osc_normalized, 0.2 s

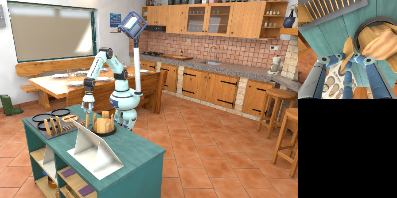R 540 250 194, 17 7 -98, -69 72 -7, 5, tips 0 -14 147, 6 6 144, -5 6 144. Base. Camera 1349 1705 897, -69 -65 -34, -69 72 3

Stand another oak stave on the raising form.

[-0.060, 0.115, -0.001, -0.105, 0.068, 0.478, 1.00, 0.000, 0.000, 0.000, 0.000, 0.000, 0.000, 0.000, 0.000, 0.000, 0.000, 0.000, 0.000]
